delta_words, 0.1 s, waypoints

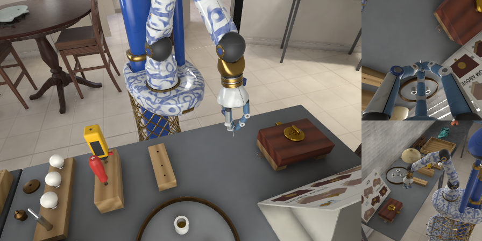R 144 492 496, 11 98 -16, 48 -20 -85, 0, tips 0 -7 146, 7 4 146, -7 2 145. Base. Camera 649, -4 68 74, 100 5 0

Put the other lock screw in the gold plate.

R right 69 down 6 away 7 tipnear 3 ccw 29 tipleft 3t499510495i489493493m512494493 B500500500
